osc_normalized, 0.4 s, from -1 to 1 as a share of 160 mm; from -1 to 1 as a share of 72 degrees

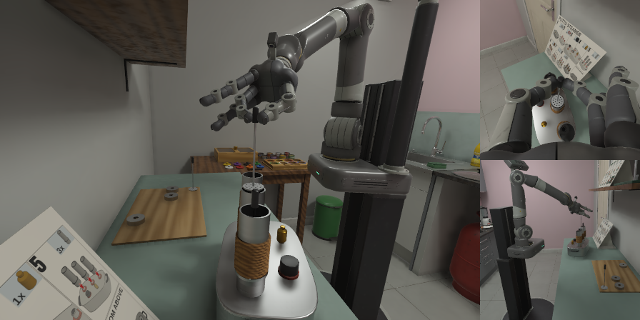R 424 450 402, 29 79 -55, 94 -35 0, 6, tips 0 -15 175, 30 102 174, 0 14 178, -30 94 176. Base. Camera 446 896 419, 2 -97 -24, -100 -3 4

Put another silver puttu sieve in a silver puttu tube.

[0.000, 0.000, -0.100, 0.000, 0.000, 0.000, 1.00, 0.000, 0.000, 0.000, 0.000, 0.000, 0.000, 0.000, 0.000, 0.000, 0.000, 0.000, 0.000, 0.000, 0.000, 0.000]
